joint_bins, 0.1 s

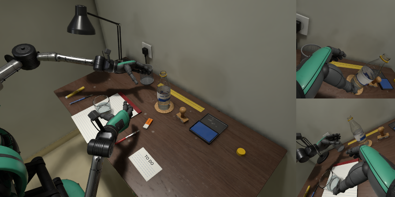R joints 16 43 -3 136 55 -45 75, 509 -98 150, 19 93 -32, 98 -21 -1, 96, tips 15 -12 123, 21 106 124, 4 106 125, -13 107 121, -28 104 102. L joints 113 31 -108 77 61 -8 110, 746 -7 148, 19 -87 -45, -98 -19 -5, 92, tips 15 7 125, 22 -100 126, 4 -100 126, -13 -101 122, -27 -100 104. Torso joints 129. Camera 295 -623 688, 45 59 -67, 75 -66 -8

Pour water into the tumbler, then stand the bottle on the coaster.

done
